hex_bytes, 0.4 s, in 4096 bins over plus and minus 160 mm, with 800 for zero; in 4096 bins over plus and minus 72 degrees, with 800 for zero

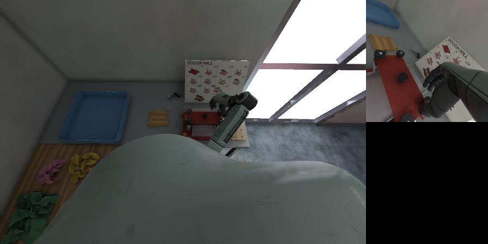R 209 750 468, 0 100 0, -49 0 87, 45, tips 15 20 149, 30 84 150, 8 84 150, -13 48 80. Base. Camera 1699, 0 89 45, 100 0 0

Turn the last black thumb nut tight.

6AD916804800800800B1281D83B7EC8008008008008008008008008007FE800802
